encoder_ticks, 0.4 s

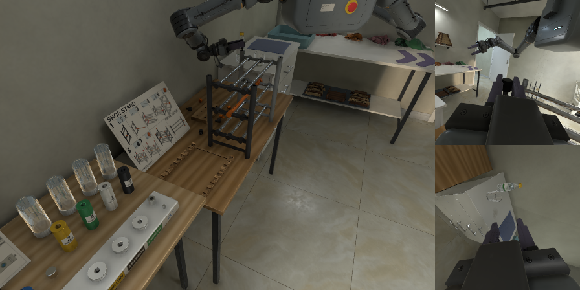R joints 2 55 -2 121 -48 -13 -28, 520 -253 468, 67 55 -50, 37 34 87, 40. L joints 12 68 -44 96 -48 78 12, 311 241 427, -14 -96 23, -99 14 0, 22. Torso joints 625. Base. Camera -1055 631 862, 77 -15 -62, -19 -98 0
2074,2673,2027,3420,1504,1905,1726,40,2183,2820,1543,3145,1503,2940,2183,22,625,0,0,2048

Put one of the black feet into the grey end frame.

2074,2673,2027,3419,1504,1905,1726,40,2202,2816,1515,3133,1500,2943,2167,0,625,0,0,2048
